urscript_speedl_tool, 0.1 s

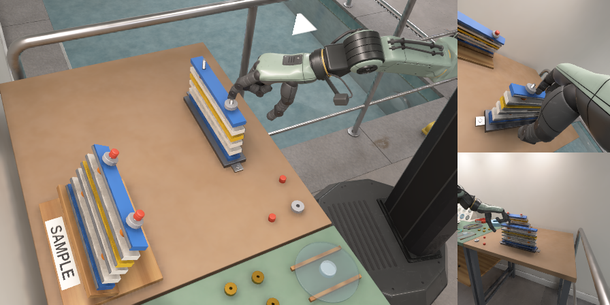R 118 667 729, -34 94 6, -93 -34 16, 53, tips 19 9 149, 17 110 149, 8 52 89, -14 49 79. Base. Camera 812, 7 75 66, 100 -9 0

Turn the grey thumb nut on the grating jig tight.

speedl(in_tool([0.083, -0.036, -0.012, 0.00, 0.00, 0.00]), a=5)
rq_move(148)
set_thumb([0.000, 0.000, 0.000])
set_index([0.007, -0.011, -0.001])
set_middle([0.000, 0.000, 0.000])
set_ring([0.000, 0.000, 0.000])
set_base([0.000, 0.000, 0.00])
